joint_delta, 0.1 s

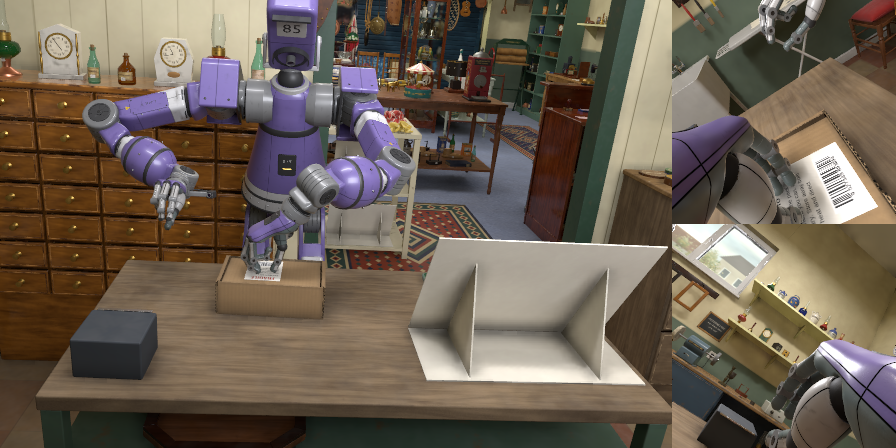R joints 51 79 -73 138 -53 -69 113, 456 -260 152, 82 -4 -57, 57 -2 82, 18, tips 15 30 124, 24 64 125, 6 63 125, -10 40 66. L joints 92 17 -67 67 -89 71 135, 549 -32 89, -5 1 -100, -4 100 1, 19, tips 15 -29 124, 24 -64 125, 6 -63 124, -10 -40 67. Torso joints 447. Base. Camera 1776 22 630, -94 7 -33, 5 100 7

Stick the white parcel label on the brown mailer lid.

R501500501500502501499502t500497500i500503500m500503500r500500500 L502501499498500505502503t500503500i500496500m500494503r500500500 B500500500
